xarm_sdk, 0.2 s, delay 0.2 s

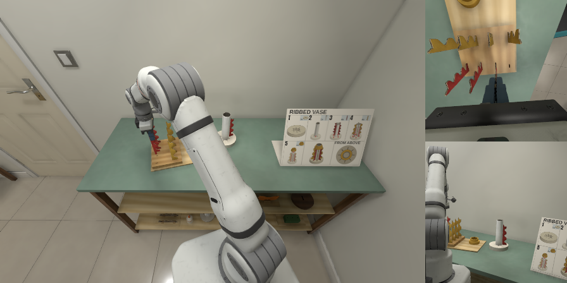R 634 222 970, 1 1 -100, -100 8 -1, 2. Camera 1 125 1525, 66 -22 -72, -31 -95 0
arm.set_servo_cartesian([633.9, 221.5, 970.2, -179.5, 0.6, -94.8])
arm.set_gripper_position(19)

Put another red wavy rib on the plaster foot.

arm.set_servo_cartesian([563.0, 195.9, 980.3, -179.5, 0.1, -107.8])
arm.set_gripper_position(4)
